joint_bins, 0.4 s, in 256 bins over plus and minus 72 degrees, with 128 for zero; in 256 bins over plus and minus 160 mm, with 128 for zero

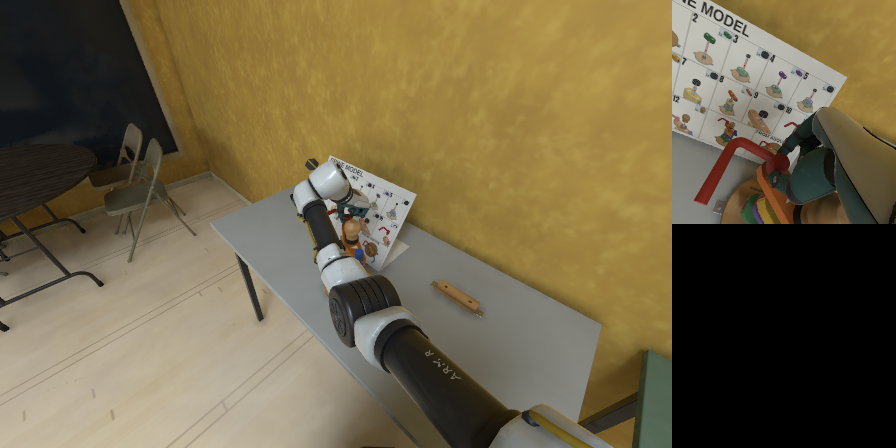R joints 59 -10 45 -38 -83 75, 697 -215 236, 17 7 -98, 40 -92 0, 8, tips 15 30 124, 16 61 125, 6 44 65, -10 41 57, -22 41 52. Torso joints 387. Base. Camera 86 -24 721, 76 -19 -63, -24 -97 0

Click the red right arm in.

130 128 129 128 126 126 0 128 126 129 128 130 129 128 129 127 127 129 128 128 129 127 128 128 128 128
